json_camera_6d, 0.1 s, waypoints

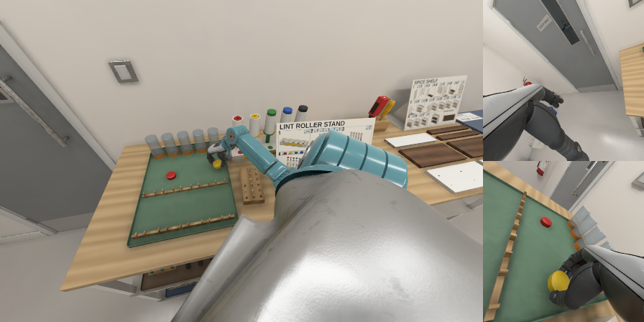R -116 12 784, 0 70 71, -90 -31 30, 34, tips 15 23 124, 22 72 125, 3 71 124. L -536 163 -35, 0 70 72, 85 38 -37, 96, tips 15 12 123, 21 -106 124, 4 -106 125. Base. Head -58 46. Camera 618, 0 -70 -72
{"right": {"position": [-0.116, 0.012, 0.784], "rotation": [-0.430, 0.646, -0.631, -0.903, -0.306, 0.302], "gripper": 0.034, "thumb": [0.015, 0.023, 0.124], "index": [0.022, 0.072, 0.125], "middle": [0.003, 0.071, 0.124]}, "left": {"position": [-0.536, 0.163, -0.035], "rotation": [0.528, -0.609, 0.591, 0.849, 0.379, -0.368], "gripper": 0.096, "thumb": [0.015, 0.012, 0.123], "index": [0.021, -0.106, 0.124], "middle": [0.004, -0.106, 0.125]}, "base": [0.000, 0.000, 0.000], "head": [-1.015, 0.799]}

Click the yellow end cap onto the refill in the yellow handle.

{"right": {"position": [-0.115, -0.025, 0.749], "rotation": [-0.429, 0.646, -0.631, -0.903, -0.306, 0.301], "gripper": 0.019, "thumb": [0.018, 0.054, 0.113], "index": [0.020, 0.049, 0.118], "middle": [0.004, 0.061, 0.121]}, "left": {"position": [-0.536, 0.163, -0.035], "rotation": [0.528, -0.609, 0.592, 0.849, 0.378, -0.368], "gripper": 0.096, "thumb": [0.015, 0.012, 0.123], "index": [0.021, -0.106, 0.124], "middle": [0.004, -0.106, 0.125]}, "base": [0.000, 0.000, 0.000], "head": [-1.008, 0.798]}
